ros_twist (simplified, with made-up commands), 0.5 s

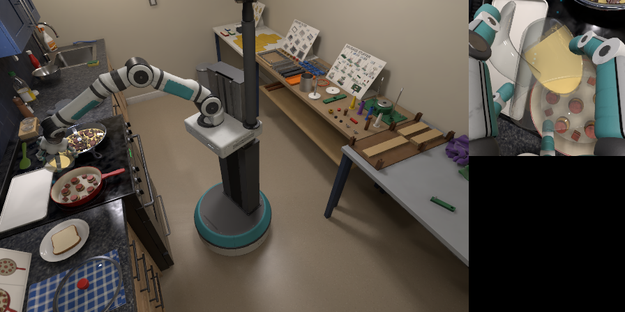R 759 -321 345, 27 -57 -78, -34 70 -63, 157, tips 0 -82 149, 48 -14 150, 50 72 146, -51 74 146, -49 -14 150. Base. Camera 656 949 1125, -44 -57 -70, -75 66 -7

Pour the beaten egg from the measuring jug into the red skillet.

twist: {linear: {x: 0.003, y: -0.011, z: -0.025}, angular: {x: -0.31, y: -0.16, z: 0.01}}
gripper: {position: 0.142}
thumb: {thumb_x: 0.000, thumb_y: 0.000, thumb_z: 0.000}
index: {index_x: 0.000, index_y: 0.000, index_z: 0.000}
middle: {middle_x: 0.000, middle_y: 0.000, middle_z: 0.000}
ring: {ring_x: 0.000, ring_y: 0.000, ring_z: 0.000}
little: {little_x: 0.000, little_y: 0.000, little_z: 0.000}
cmd_vel: {linear: {x: 0.000, y: 0.000}, angular: {z: 0.000}}
